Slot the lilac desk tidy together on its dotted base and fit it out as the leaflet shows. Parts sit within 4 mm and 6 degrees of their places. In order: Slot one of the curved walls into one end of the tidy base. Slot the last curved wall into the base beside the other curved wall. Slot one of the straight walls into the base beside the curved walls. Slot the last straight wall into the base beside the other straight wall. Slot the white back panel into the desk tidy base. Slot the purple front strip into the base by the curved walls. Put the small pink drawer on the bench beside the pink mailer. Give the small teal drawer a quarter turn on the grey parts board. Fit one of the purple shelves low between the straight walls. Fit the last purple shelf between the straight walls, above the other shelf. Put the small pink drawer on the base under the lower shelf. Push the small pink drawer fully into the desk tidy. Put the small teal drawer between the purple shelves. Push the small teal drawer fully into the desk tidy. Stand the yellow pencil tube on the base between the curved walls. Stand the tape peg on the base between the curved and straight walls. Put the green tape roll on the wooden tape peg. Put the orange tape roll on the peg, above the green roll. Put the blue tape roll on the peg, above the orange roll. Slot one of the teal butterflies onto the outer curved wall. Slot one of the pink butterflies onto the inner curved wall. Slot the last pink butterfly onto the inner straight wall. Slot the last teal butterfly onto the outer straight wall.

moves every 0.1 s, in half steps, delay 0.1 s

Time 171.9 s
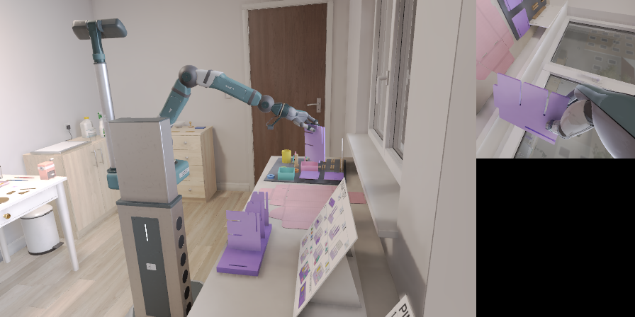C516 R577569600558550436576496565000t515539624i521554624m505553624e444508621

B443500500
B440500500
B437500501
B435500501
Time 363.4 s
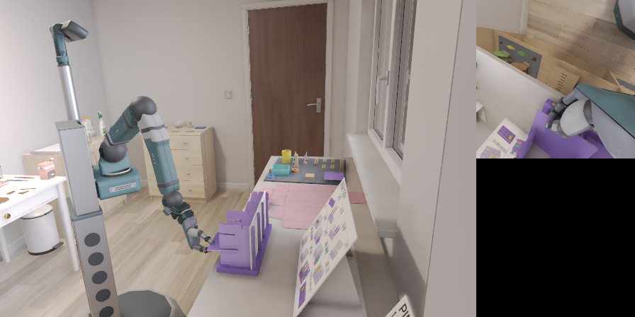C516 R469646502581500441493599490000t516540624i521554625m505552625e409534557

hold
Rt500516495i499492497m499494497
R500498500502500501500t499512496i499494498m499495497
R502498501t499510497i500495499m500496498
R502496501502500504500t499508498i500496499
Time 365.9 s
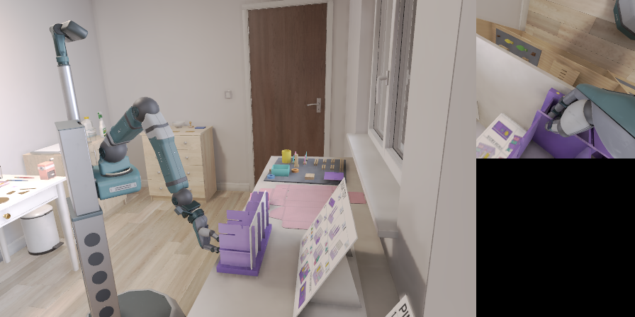C516 R479645500583505444489599493001t515538625i521555625m504553626e411535559

hold
Rt499503499i500499500m500498499
Rt500501500m500499500
Rt500499500i500501500m500501500
Rt500497500i500503500m500503500
Rt500495500i500506500m500505500
Rt500491499i500510500m500511499
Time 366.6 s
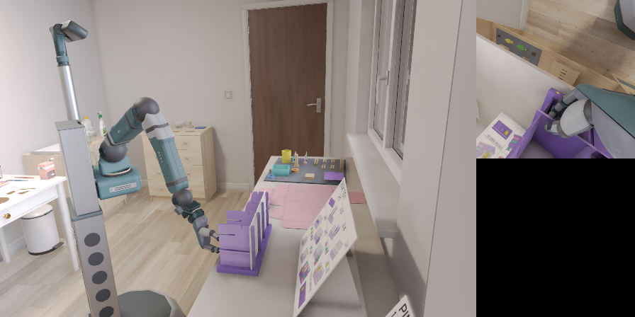C516 R479645500583505444490599493005t516536625i521557625m504555626e411535559

Rt500493499i500506500
Rm500505500
Rt500499500
hold
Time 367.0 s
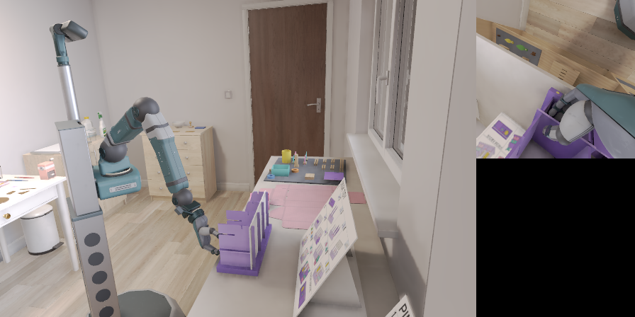C516 R479645500583505444490599493020t516529624i521564625m504564626e411535559

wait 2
R497500500
R483500503500502500500
R469498505
R464498509499502502500
R469500510
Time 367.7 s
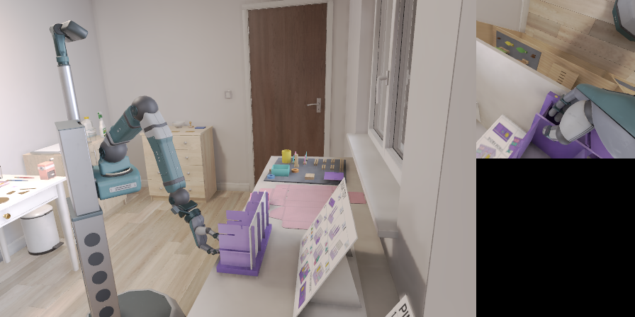C516 R475645501582505444489599493020t516529624i521564625m504564626e410534559

R482500504499500502500
hold
hold
hold
R500474500t500496500i500504500m500504500
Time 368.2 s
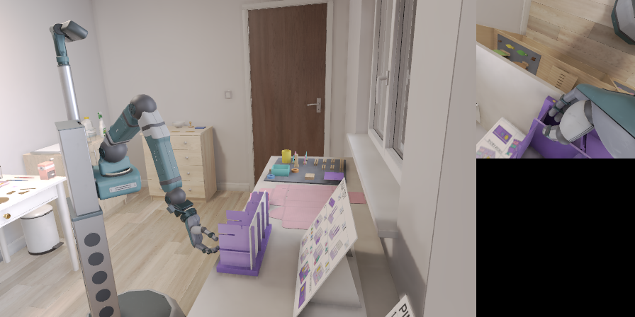C516 R472645502582505443488599492020t516529624i521564625m504564626e409532559

R498446499
R497420500
R500404500
R502396501
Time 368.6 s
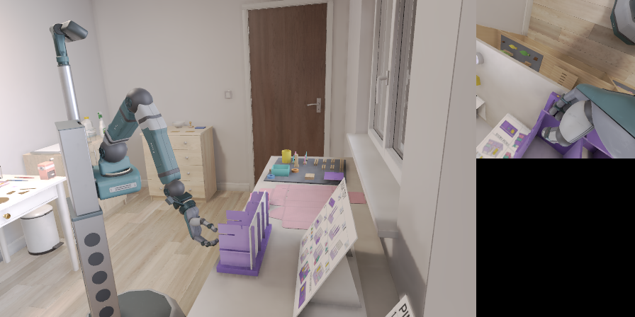C516 R471634502582505443488599492027t515525625i521568625m504568626e404525563

R500398500498496503500
R499418502486484517500
R499444504476470530500
R501468506472462536500
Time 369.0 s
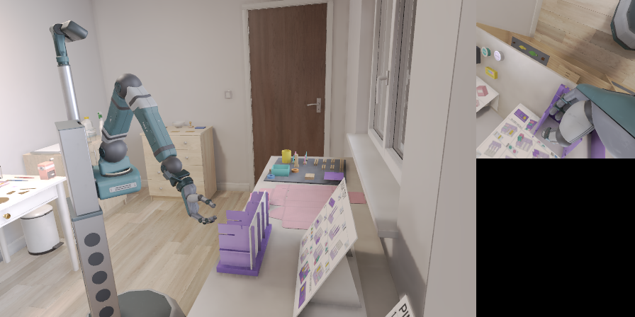C516 R471614502585507448483598487028t515525624i521568625m504568626e393512572

R501486506469458540500
R499496504471456541500
R501496506472454539500
R501494506473454538500
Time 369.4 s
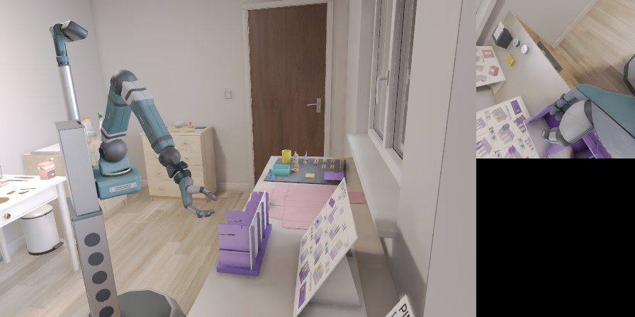C516 R472610504592523469466586462028t515525624i521568625m504568626e389509574

R501494506473452538500
R503496507473450538500
R504496508476450537500
R506496509477450535500
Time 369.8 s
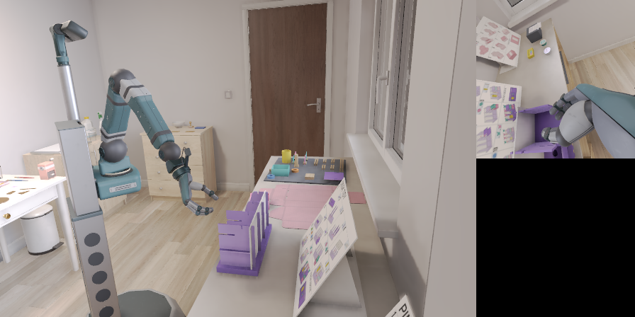C516 R472610506589546495463564433028t515525624i521568625m504568626e388509575

R506494509478448534500
R506494509478448534500
R506496509480446532500
R507498510480444532500
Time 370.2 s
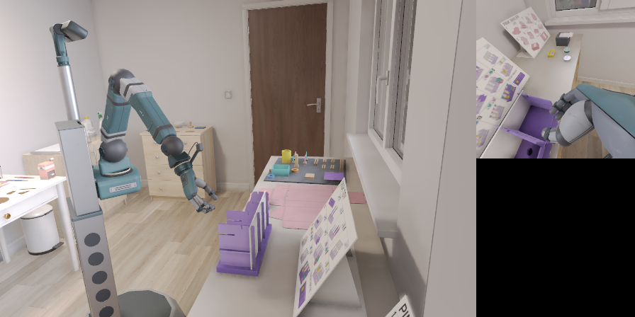C516 R472610509570569517479543412028t515525624i521568625m504568626e388509574

R509496511481444531500
R509496511482444529500
R509496511482442529500
R509498511483442527500
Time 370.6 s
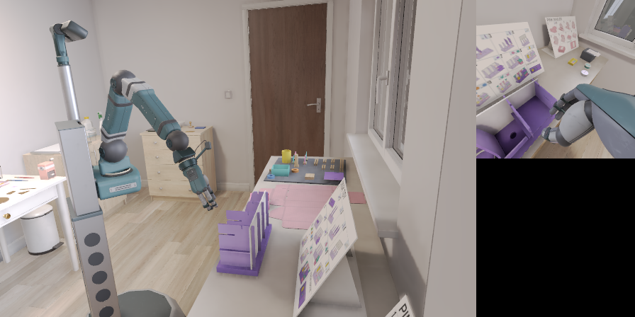C516 R472609512541586529510527404028t515525624i521568625m504568626e390510574

R509500511484442526500
R508498513484440526500
R507498515485440524500
R507500515487440525500
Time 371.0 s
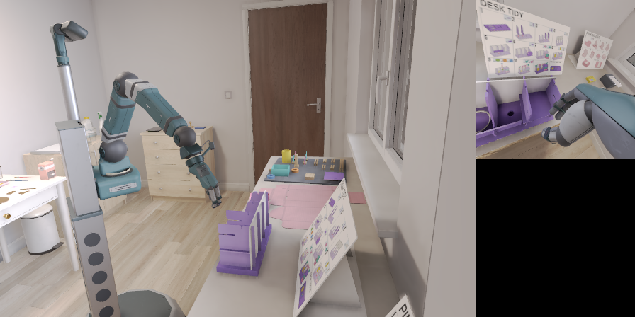C516 R473609514505596527551521416028t515525624i521568625m504568626e393512573

R508500516488440524500
R507500517488440521500
R506500516488438521500
R504500515489438522500
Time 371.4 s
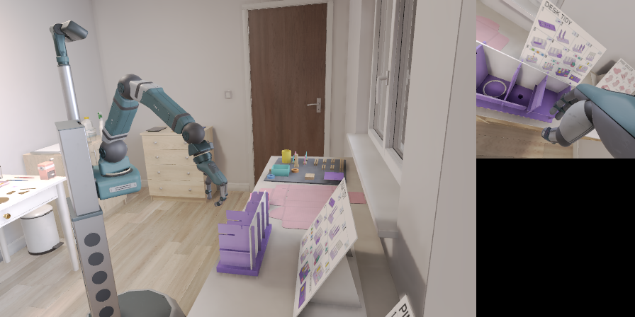C516 R473610517478597513579526445028t515525624i521568625m504568626e396514572

R506502516491438520500
R504502518490438517500
R503500517490438517500
R500500517492438519500
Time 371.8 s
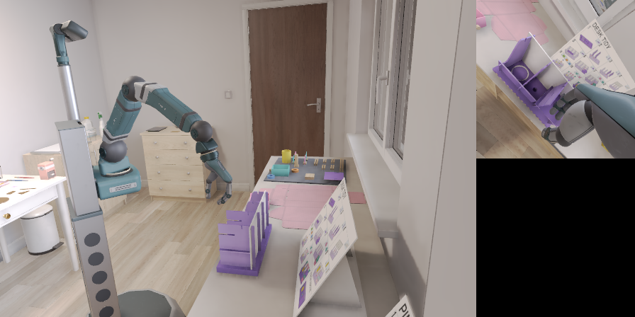C516 R473610519462592490592536484028t515525624i521568625m504568626e400516573

R500502517493436517500
R501502516493436517500
R498500516494436515500
R498500516494436515500
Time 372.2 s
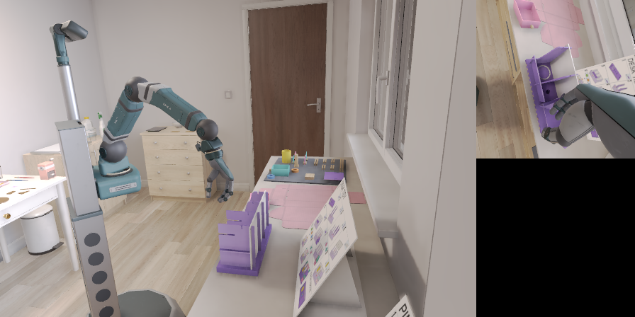C516 R473610522461585465584548525028t515525624i521568625m504568626e402517574

R497502515496436517500
R497502515497436515500
R498500513498436513500
R496500512498436513500
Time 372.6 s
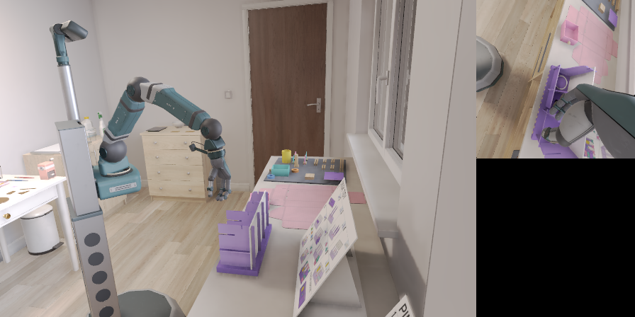C516 R473610524474580446557558559028t515525624i521568625m504568626e403517576

R496500512499436512500
R496500512501436513500
R495500511501434513500
R495500511502434511500
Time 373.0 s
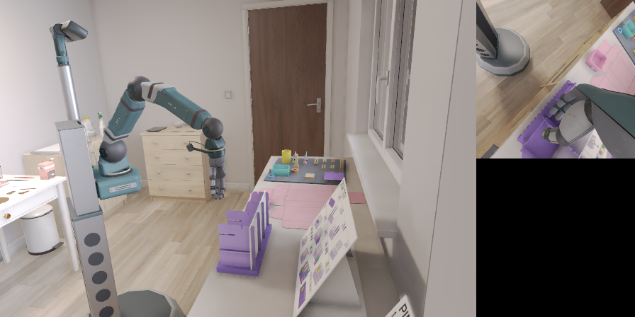C516 R473609527496578437516562577028t515525624i521568625m504568626e403516577

R495500511503436510500
R496510509503436510500
R495522507506440509500
R498538503504460505500
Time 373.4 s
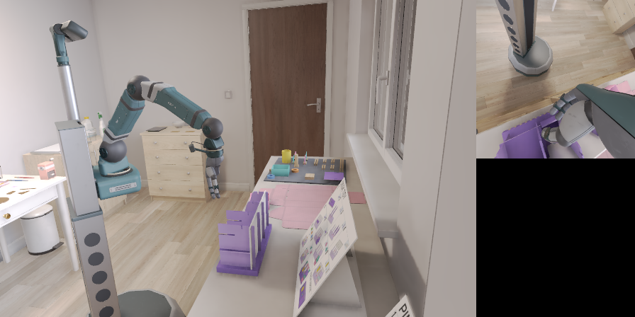C516 R473610529521580443473560575028t515525624i521568625m504568626e403516578

R499546502502482501500
R499532502502494501500
hold
R500500500
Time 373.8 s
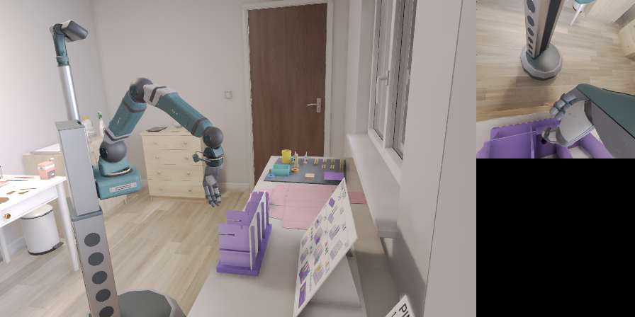C516 R473618530529582450457558569028t515525624i521568625m504568626e405518577

hold
B501500501
B505500506
R500500500 B514500516
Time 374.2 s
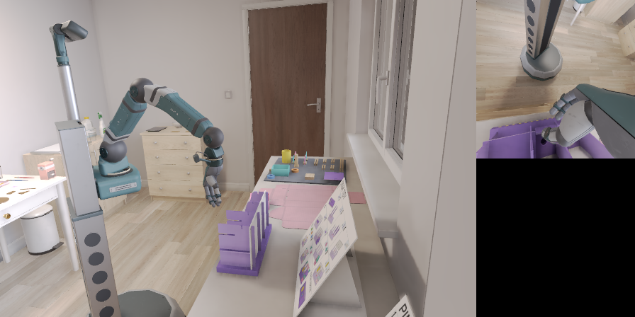C516 R474618531529582450457558569028t515525624i521568625m504568626e405518577

B525500524
R504502505 B536500528
B545501535
B552501546
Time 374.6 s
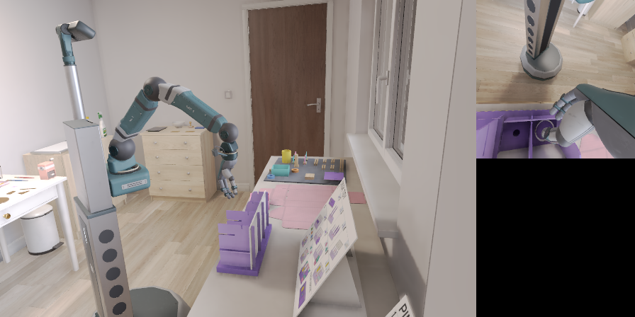C516 R490619553534582453450558564028t515525624i521568625m504568626e415518588

R502500504 B557501553
B562502560
B565502566
B565502567
